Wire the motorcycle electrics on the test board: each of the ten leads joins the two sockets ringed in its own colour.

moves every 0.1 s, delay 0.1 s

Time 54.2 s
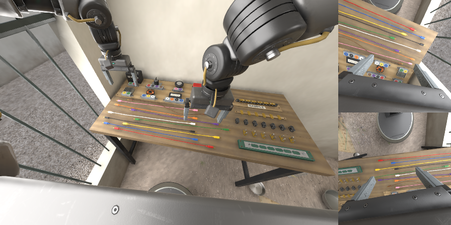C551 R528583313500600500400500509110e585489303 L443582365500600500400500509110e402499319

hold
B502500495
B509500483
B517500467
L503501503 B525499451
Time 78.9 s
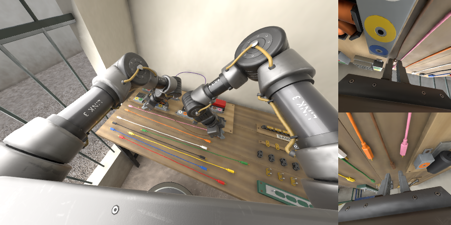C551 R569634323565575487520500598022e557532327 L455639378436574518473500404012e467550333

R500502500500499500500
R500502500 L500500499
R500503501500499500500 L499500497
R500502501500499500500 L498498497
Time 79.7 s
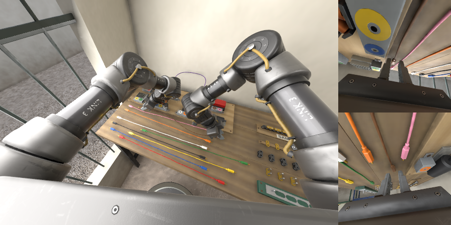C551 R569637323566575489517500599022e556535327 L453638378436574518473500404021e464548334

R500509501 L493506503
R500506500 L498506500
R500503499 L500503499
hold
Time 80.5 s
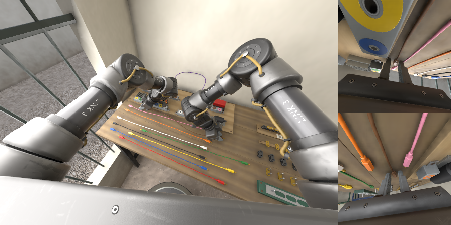C551 R569640323566574489517500599013e556538327 L450640379435574518473500404012e463550335

hold
R501501500500500500500
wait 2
R500491501 L501491500
R499480501500501500500 L502480499500499500500
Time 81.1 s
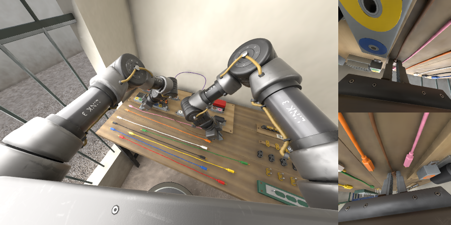C551 R569640323566574489517500599012e556537327 L450640379435574518473500404011e463549334

R497466502500506500500e503469495 L504466498500497499500
R496459502500512501500e500458491 L504459497499495499500
R496458503501521503500e510457490 L504458498499491496500
R497463503502527505500e523465491 L503463499499487494500
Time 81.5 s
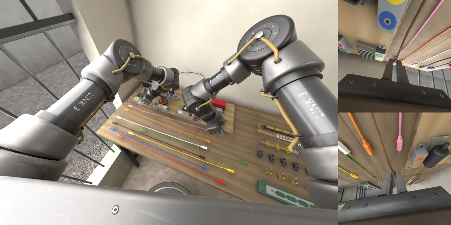C551 R567625324562576479532500595012e557522325 L452625379436576513480500402011e462538334

R498469503503530507500 L503468500499485491500
R499472503505530508500 L505471500499484490500
R499473503507530509500 L506472499499482487500e493476497
R498473503509529509500 L508473498500481486500e490474495
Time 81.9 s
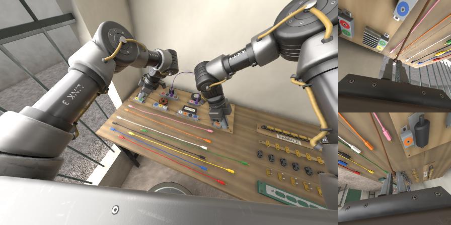C551 R566613325541583463567499574012e573513320 L454613378446584499502500400011e459529333

R498473504510528509500 L510473499502481484500e485471496
R498474507512527509500 L513474499503482483500e477471497
R498477509514527509500 L516477500504483482500e471473498
R499479511516526507500 L518480501505482482500e468476498
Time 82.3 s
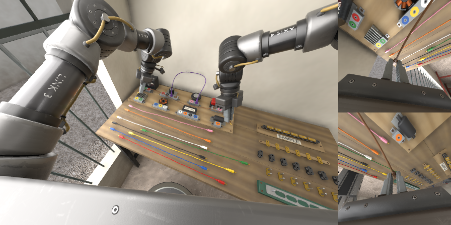C551 R566602328516593467590500543012e593506312 L459602378468594492527500404011e451517332

R499483513517525506500 L521484503507482482500
R500487517518524505500 L525487504508481481500
R501492521519522504500 L528492507510480481500
R502495524520518502500 L530496509512479481500
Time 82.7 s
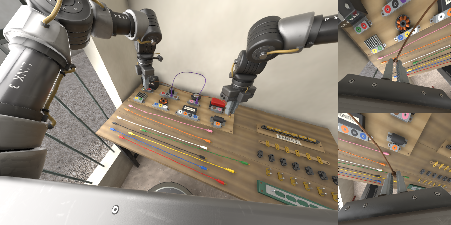C551 R566597335501599488599500511012e608505304 L468597380495600497551500414011e436513332

R502498527522512501500 L532499511514479481500
R502499528523507501500 L534498512516479481500
R502499529524502500500 L536499512518481482500
R503499530525501500500 L538500512520484482500
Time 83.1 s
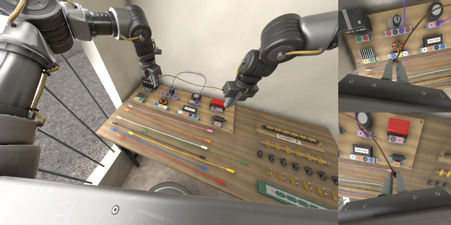C551 R567596346500598518600500499012e614506301 L482596384517596520574501432011e422517333

R504502533527500500500 L542503514522488482500
R505507536528500500500 L543507515523491482500
R506522539529500499500 L542522519522495483500
R508536540528500499500 L539537521520498485500
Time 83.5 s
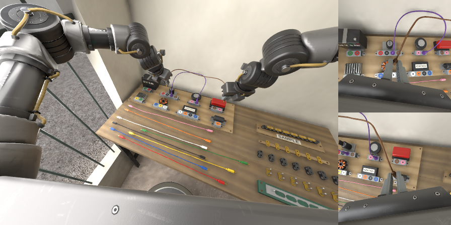C551 R568599360501585553600500499012e618513302 L498599390534579550582500443011e419527336

R508546535523499500500 L529549522515500490500
R509546527516499500500e514553506 L519548519510500494500
R508541515510500500500 L510541513506500497500
R505531507506500499500 L504532506
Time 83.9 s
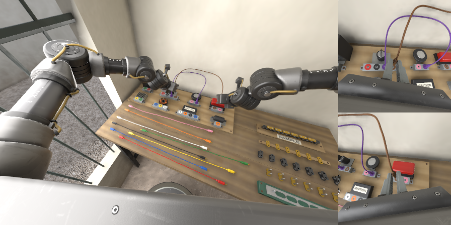C551 R571617371501569572600500499012e623533304 L507617397542567562583500444011e422545338

R502521503503500499500 L501521502
R501514502e504518499 L500514501
R500507501 L500508501
R500504500
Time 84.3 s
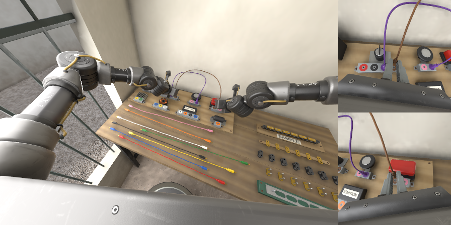C551 R572623372501567574600500499012e624541305 L508623399542566562583500444011e423550339

L500501499
hold
hold
hold
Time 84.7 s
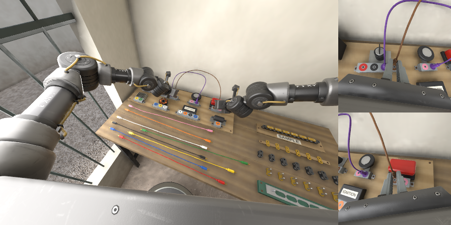C551 R572623372501567574600500499012e624541305 L508623399542566562583500444011e423550339

hold
R496503498 L502503498
R493507497 L503506496
R494510497 L503509496
R498509499 L501509498
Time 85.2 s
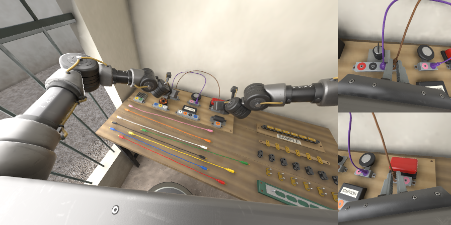C551 R570626372501567574600500499012e623543306 L509625398542566562583500444011e424552339

R500508500 L501508499
R501507500 L500506500
R500506500 L500506500
R500505500 L500506500
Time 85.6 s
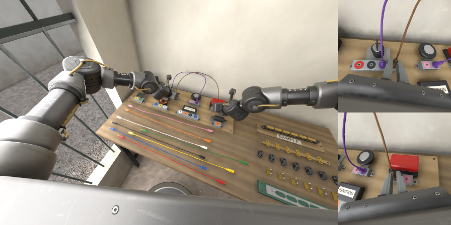C551 R570628372501567574600500499012e623545306 L509628398542566562583500444011e424554339

R500505500 L500505500
hold
hold
L500503500
R500503500
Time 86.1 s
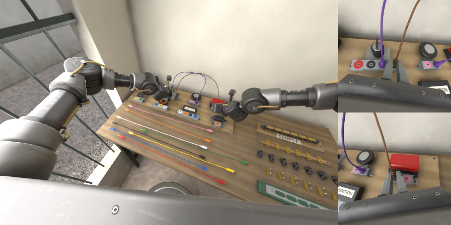C551 R570629372501567575600500499012e623546307 L509629398542566563583500444011e424555339

R500505500 L500505500
R500508500 L500508500
R500511500 L500510500
R500513500 L500513500
R500514500 L500514500
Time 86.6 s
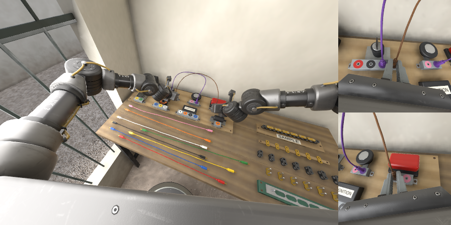C551 R570630372502566575600499498012e623547307 L509630398542565563583500444011e425556340

R500515500 L500515500498501501500
R500512500
L500513500
hold
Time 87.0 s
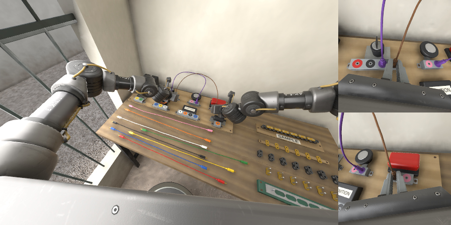C551 R570631373502565576600500498012e624548307 L509631399543564564583500444011e424557340

hold
R500506500 L500506500
R500500500 L500500500
R500499500 L500498500
hold
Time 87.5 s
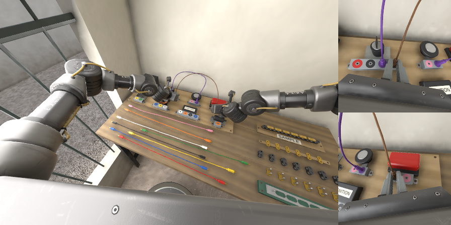C551 R570630371501567574600500499012e623547306 L509630397543566562582500443011e424555338

hold
R500499500500500500510 L500498500500500500510
hold
hold
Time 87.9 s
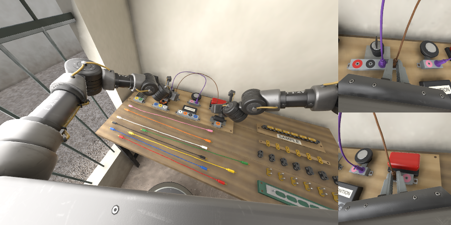C551 R570630372501567574600500499022e623547306 L509630398542566562582500443021e424555339

L499500499
R500499498 L499500499
R500493493 L496495494500501501500
R499486487499499500500 L493487488499502503500
